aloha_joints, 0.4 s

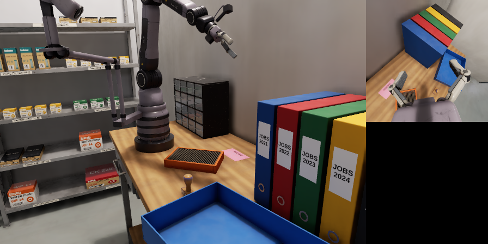R joints 26 6 113 18 10 125, 438 -204 454, 71 -29 -64, 2 -90 44, 92. Camera 587 -1050 455, -36 89 -27, 93 36 -5
[0.458, 0.113, 1.979, 0.316, 0.179, 2.183, 1.00]

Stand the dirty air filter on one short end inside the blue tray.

[0.424, 0.159, 1.999, 0.188, 0.194, 2.097, 1.00]
